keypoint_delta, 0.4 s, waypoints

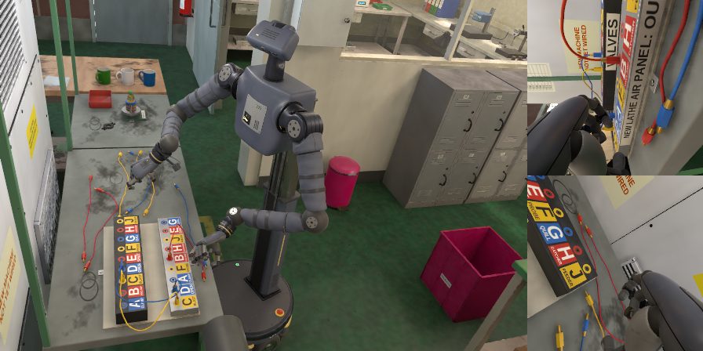R -345 1082 1435, -16 97 19, -77 0 -64, 35, tips 15 12 111, 15 81 112, 6 44 74, -10 40 66, -22 39 60. L -46 1187 1135, 7 64 -77, 97 15 21, 23, tips 16 -21 106, 16 -73 108, 6 -43 74, -10 -40 66, -21 -39 60. Base. Camera 1237, 8 55 83, 99 -14 0

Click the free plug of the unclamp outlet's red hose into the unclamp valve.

R499501500505500503498500497t500500500i500500500m500500500r500500500l500500500 L493505498523497505513507503i500500500m500500500r500499499l499499499 B500500500
